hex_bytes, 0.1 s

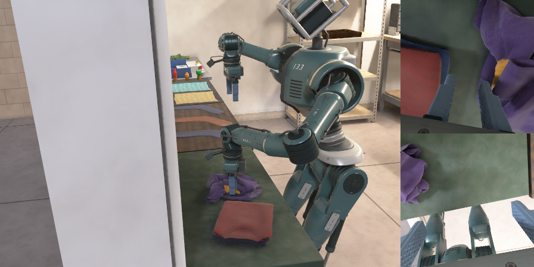R 109 431 1642, 0 100 0, -13 0 99, 110. L 82 690 1319, 0 100 0, 23 0 97, 30. Base. Camera 1555, -2 34 94, 100 5 0

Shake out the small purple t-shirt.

8008008008008008000007FD82B84C800800800B93800800800
